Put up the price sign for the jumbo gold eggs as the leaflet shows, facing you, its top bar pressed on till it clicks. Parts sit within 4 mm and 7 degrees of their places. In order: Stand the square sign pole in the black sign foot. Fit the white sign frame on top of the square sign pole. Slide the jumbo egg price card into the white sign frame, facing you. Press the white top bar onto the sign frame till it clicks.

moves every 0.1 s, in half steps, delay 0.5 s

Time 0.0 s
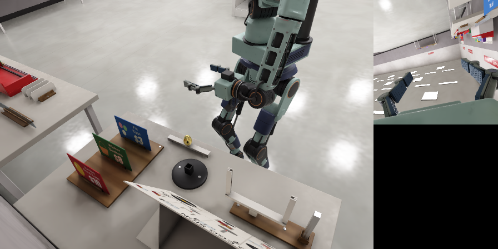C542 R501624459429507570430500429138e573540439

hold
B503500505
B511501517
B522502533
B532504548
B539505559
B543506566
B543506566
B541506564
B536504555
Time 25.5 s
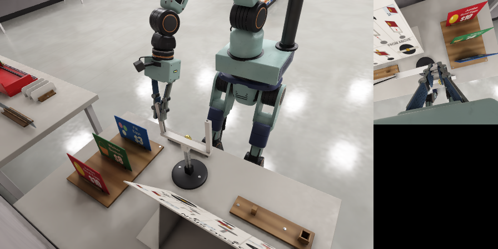C542 R468626404483595475415499553014e528499465

R502506499
hold
hold
hold
R500500504
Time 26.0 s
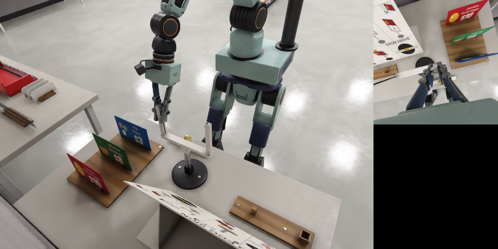C542 R468628404483595475415499553014e527499464

R501500506501502502513
hold
R500498500500502500500
hold
R500498500500500500509
R501488502
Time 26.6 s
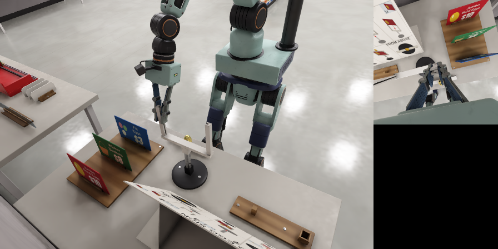C542 R468628405483595474416500554014e527499464

R503474505
R509456511500498500500
R511440514
R506430513500504500500
R500428507500510500500
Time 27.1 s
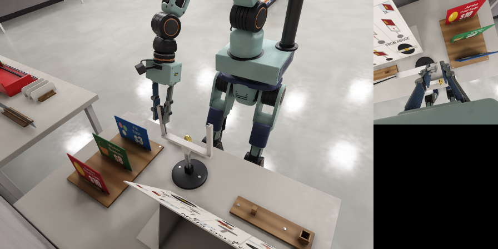C542 R469628405483595474416500555037e528499465

R491438501500518500500
R481448495500524500500
R470470486498530501500
R460492480498534501500
R453512477498536501500
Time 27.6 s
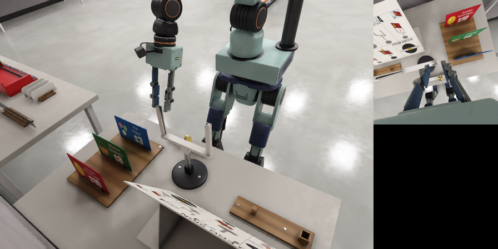C542 R470613408482595474417500556036e537494474

R449524475498536501500
R446532474498536501500
R446536474499536503500
R446540474499536503500
R446542474497536502500
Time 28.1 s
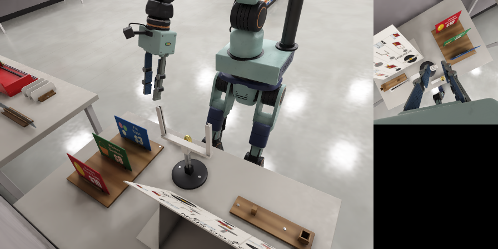C542 R463604405476595479435500576036e535495471

R446544474497536502500
R445544475499538503500
R446544474499536503500
R445544473498536504500
R445544475497536502500
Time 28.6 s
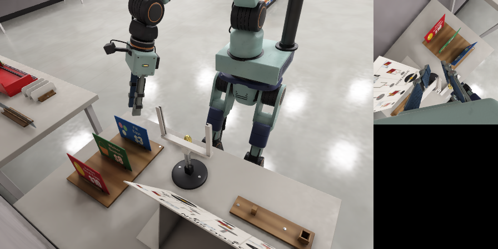C542 R448614398469594488464500593036e526503453

R445544473497536502500
R445544473498536504500
R445544473499536503500
R446544474498536501500
R443544476497536502500
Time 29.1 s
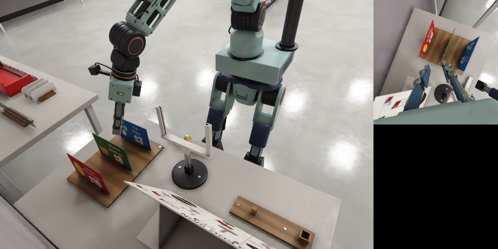C542 R433626390465594499499501600036e518518435

R448542476498532504500
R453540477498528504500
R459538483498524504500
R468534489498518501500
R478528495498510501500
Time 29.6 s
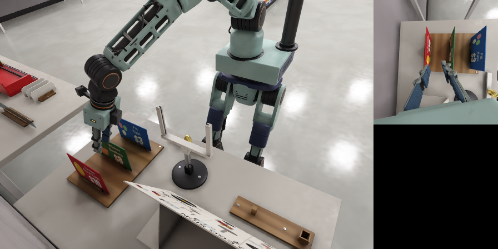C542 R418638383466594510534502594036e506542422

R486522500
R496510500
R498502501
hold
hold
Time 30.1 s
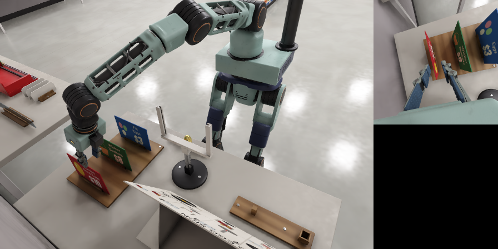C542 R408649378468593517555503584036e496564420

hold
hold
hold
R500508496
R499518491499498498488
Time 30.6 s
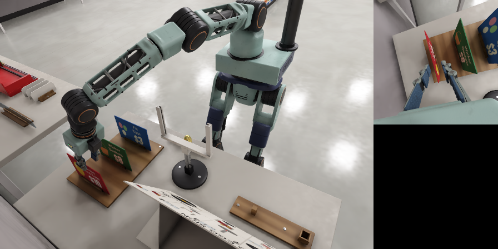C542 R406651379468593517555504583036e495565420

R496530493501498497500
R492536498
R489538502
R489536505
R489530505
R492522503
R497512502
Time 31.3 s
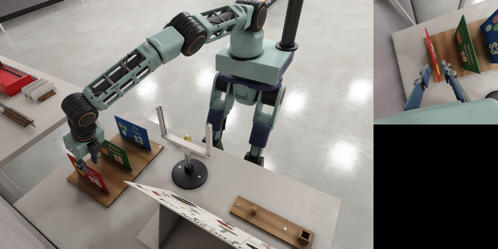C542 R406655377469593517554503584025e493572421

hold
hold
R500498500500500500476
R500500500
hold
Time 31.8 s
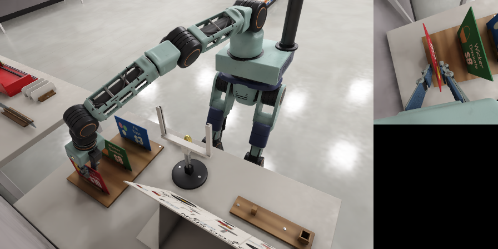C542 R403664378469594517554503584024e490579423

hold
hold
hold
hold
hold
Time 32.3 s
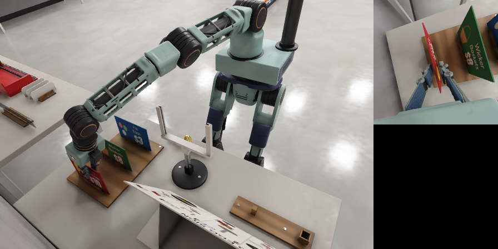C542 R403664378469594517554503584019e490579423

hold
R500500500500500500500
hold
hold
R500488500
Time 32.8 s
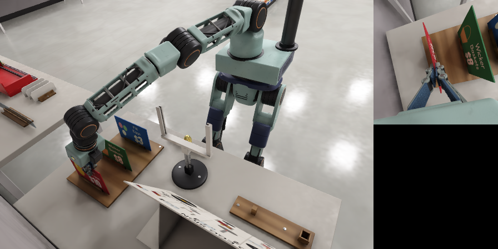C542 R403664378469594517554503584001e490579423

R503472501
R508452502
R517440501
R536434501
R554432504502500499500
R571432508501500497500
R578434508
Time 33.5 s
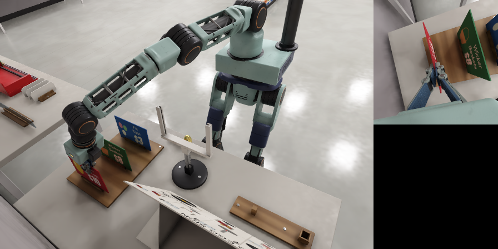C542 R404658379469594516554504584001e492572422

R581434509
R582434508502502496500
R582434508
R582434508
R582434508
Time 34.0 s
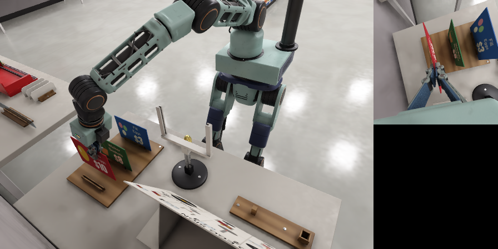C542 R419640380469594515554504584001e507546420

R582434508502502496500
R582434508
R581436509
R580434507
R581434506501500497500
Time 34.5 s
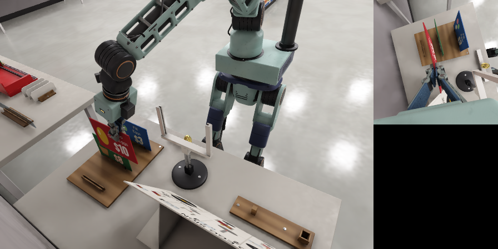C542 R442621382470594516554503584001e525525425

R580434507
R580434507502502496500
R581434506
R579436505
R572444507
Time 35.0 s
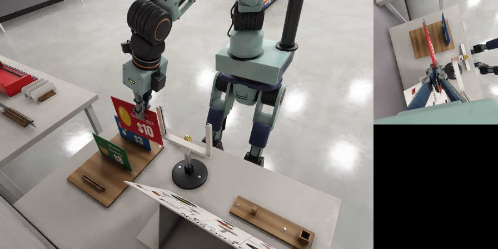C542 R464603385472595516554502584001e540511436

R560454505
R544474503
R531490500501500497500
R516506499
R504516500
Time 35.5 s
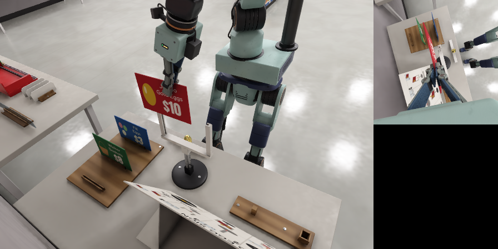C542 R486586387473595517555501584001e549502449

R500514500
hold
hold
hold
hold
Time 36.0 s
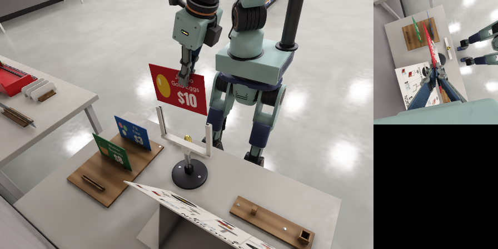C542 R493584387474595517555500583001e551500452

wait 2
R500502500
R502506499
R503508501500498500500
R503510501
R501510502
R500510500
R500510500
R500512500
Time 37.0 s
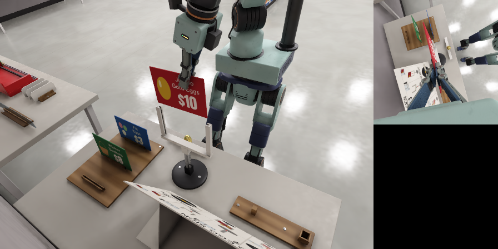C542 R494586387474595517555500584001e551500452

R500512500
R500510500
R498510501
R497510502
R497510502
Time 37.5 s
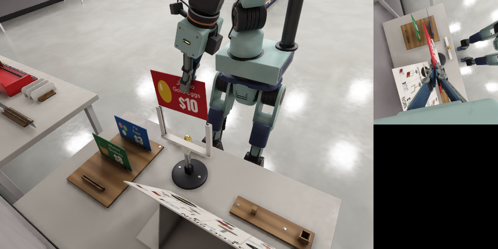C542 R494589388474595517554500584001e551501451

R500510500
R502510499
R503510498501498502500
R503508498
R503508498502500503500
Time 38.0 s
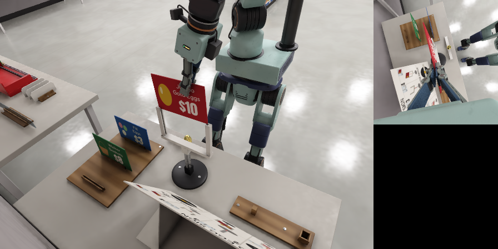C542 R493591388474595517554500584001e551501450

R503510498
R503510498502500503500
R503508498502500503500
R503508498502500503500
hold
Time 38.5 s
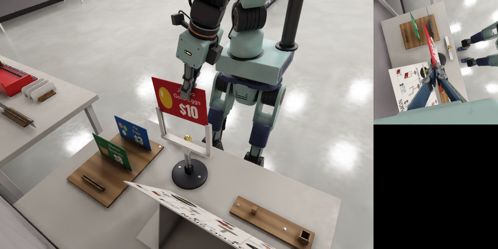C542 R494594387473595517554500584001e552502449

hold
hold
hold
R500514500
R500530500
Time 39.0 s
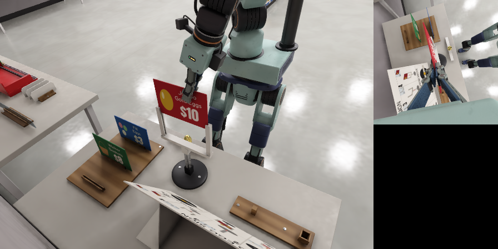C542 R495596387470594519554500584001e553502448

R502550499
R502564499
R500574500
R500570500
R500556500
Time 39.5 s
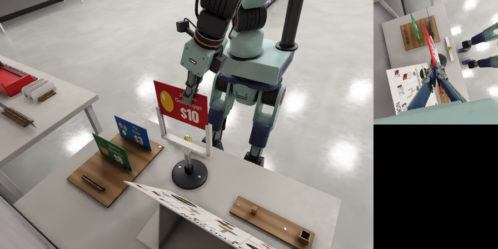C542 R495600387470594519554500584001e553503446

R500542500
R502528499
R502520499
R500510500
hold
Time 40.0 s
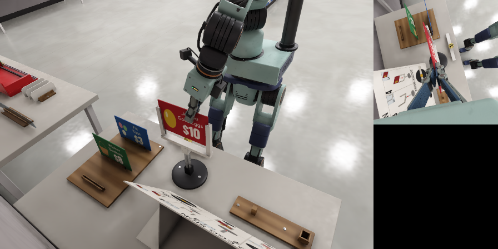C542 R495618387470593519554500584001e554508439

hold
R497502499500502500500
R494504499501504502510
R494504499501504502509
R497502499
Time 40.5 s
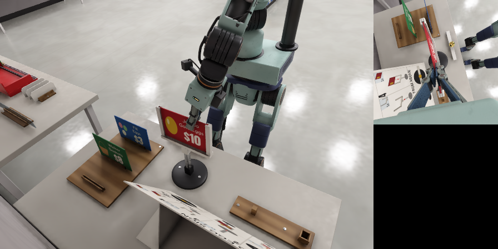C542 R495622387470594519554500584001e554509437

hold
R500496500498498501535
R505488497
R511474495
R516456492
R518444496501498497500
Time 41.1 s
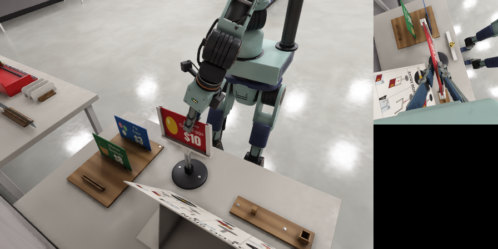C542 R494623387470593520556500583015e554510435

R515448517
R506460543500498500500
R494478570498500501500
R487496586
R487528586499500498500
